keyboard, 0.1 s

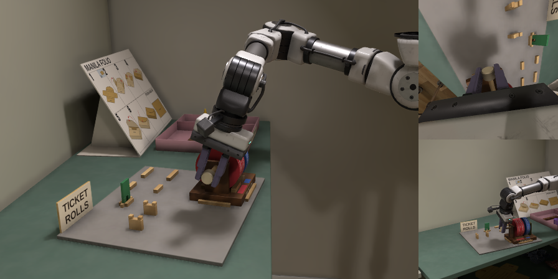R -9 340 824, -31 95 10, -90 -33 30, 26. Camera 429, -1 30 95, 100 2 0

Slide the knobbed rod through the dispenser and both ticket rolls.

> d2 w6 x6
